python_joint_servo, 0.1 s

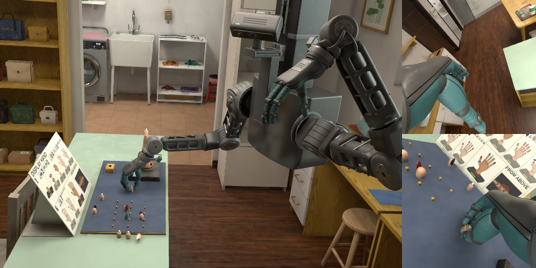R joints -21 33 20 102 42 -53 -9, 423 -497 34, 1 0 -100, 100 -3 1, 13, tips 15 32 125, 24 60 125, 6 60 125, -10 40 66. L joints 127 80 -63 110 100 -115 32, 338 408 672, 0 0 -100, -100 0 0, 96, tips 15 12 123, 21 -106 124, 4 -106 125, -13 -107 122. Torso joints 418. Base. Camera 980 1189 980, -44 -83 -35, -89 45 7
right.servo_j([-0.367, 0.572, 0.343, 1.784, 0.736, -0.920, -0.162])
right.gripper.move(0.013)
right.move_thumb(0.015, 0.032, 0.125)
right.move_index(0.024, 0.060, 0.125)
right.move_middle(0.006, 0.060, 0.125)
right.move_ring(-0.010, 0.040, 0.066)
left.servo_j([2.210, 1.396, -1.097, 1.912, 1.737, -2.010, 0.552])
left.gripper.move(0.096)
left.move_thumb(0.015, 0.012, 0.123)
left.move_index(0.021, -0.106, 0.124)
left.move_middle(0.004, -0.106, 0.125)
left.move_ring(-0.013, -0.107, 0.122)
torso.move(0.418)
base.move(0.000, 0.000, 0.000)

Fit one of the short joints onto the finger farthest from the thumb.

right.gripper.move(0.000)
right.move_thumb(0.016, 0.041, 0.122)
right.move_index(0.023, 0.053, 0.123)
right.move_middle(0.006, 0.054, 0.123)
right.move_ring(-0.010, 0.040, 0.063)
